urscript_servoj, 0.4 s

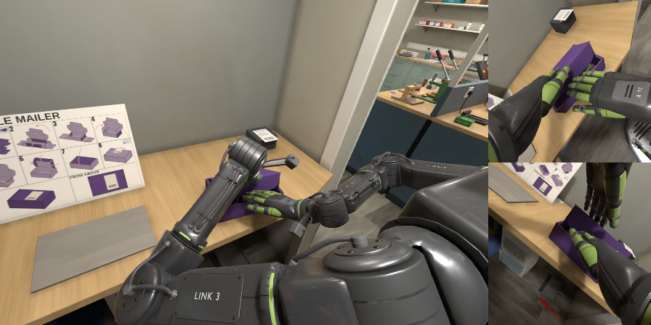R joints 63 10 -98 115 9 -84 91, 380 117 913, 19 18 -96, 91 33 24, 28, tips 56 104 74, 27 143 97, 4 151 104, -18 145 97, -40 123 85. L joints 40 44 -35 127 52 -95 38, 416 167 990, -15 -3 -99, -94 32 13, 30, tips 55 -104 74, 27 -144 96, 4 -154 102, -18 -145 97, -39 -123 85. Torso joints 471. Base. Camera 8 404 1454, 73 -37 -58, -39 -91 10
servoj([1.0956, 0.1663, -1.7108, 2.0045, 0.1611, -1.4575, 1.5965]) # right
rq_move(179) # right
set_thumb([0.056, 0.104, 0.074]) # right
set_index([0.027, 0.143, 0.097]) # right
set_middle([0.004, 0.151, 0.104]) # right
set_ring([-0.018, 0.145, 0.097]) # right
set_little([-0.040, 0.123, 0.085]) # right
servoj([0.6909, 0.7675, -0.6171, 2.2086, 0.9100, -1.6508, 0.6605]) # left
rq_move(175) # left
set_thumb([0.055, -0.104, 0.074]) # left
set_index([0.027, -0.144, 0.096]) # left
set_middle([0.004, -0.154, 0.102]) # left
set_ring([-0.018, -0.145, 0.097]) # left
set_little([-0.039, -0.123, 0.085]) # left
set_torso([0.471])
set_base([0.000, 0.000, 0.0000])

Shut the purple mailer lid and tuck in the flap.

servoj([1.0738, 0.1680, -1.7241, 1.9804, 0.1366, -1.4352, 1.6023]) # right
rq_move(178) # right
set_thumb([0.056, 0.104, 0.075]) # right
set_index([0.027, 0.143, 0.098]) # right
set_middle([0.003, 0.153, 0.102]) # right
set_little([-0.040, 0.123, 0.086]) # right
servoj([0.6503, 0.7844, -0.6218, 2.2339, 0.8921, -1.6303, 0.6683]) # left
rq_move(178) # left
set_index([0.027, -0.143, 0.097]) # left
set_middle([0.005, -0.154, 0.101]) # left
set_base([0.000, 0.000, -0.0001])
